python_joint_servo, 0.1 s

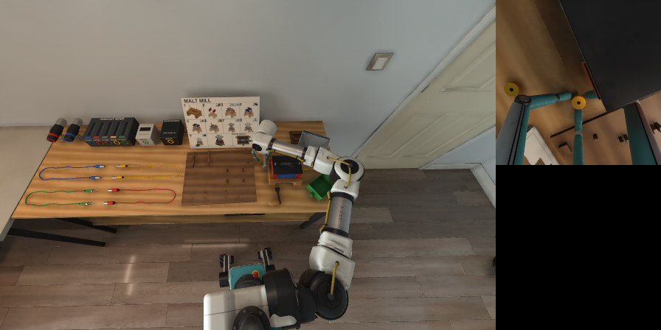R joints 100 35 -102 92 91 -80 -63, 672 -165 14, 0 0 -100, -49 87 -1, 31, tips 0 -22 199, 19 11 200, -19 11 199. Torso joints 254. Base. Camera 153 -15 978, 47 -6 -88, -13 -99 0
arm.servo_j([1.743, 0.611, -1.776, 1.601, 1.593, -1.394, -1.101])
arm.gripper.move(0.031)
arm.move_thumb(0.000, -0.022, 0.199)
arm.move_index(0.019, 0.011, 0.200)
arm.move_middle(-0.019, 0.011, 0.199)
torso.move(0.254)
base.move(0.000, 0.000, 0.000)

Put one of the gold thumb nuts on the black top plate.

arm.gripper.move(0.023)
arm.move_thumb(0.000, -0.017, 0.199)
arm.move_index(0.014, 0.009, 0.200)
arm.move_middle(-0.015, 0.009, 0.199)
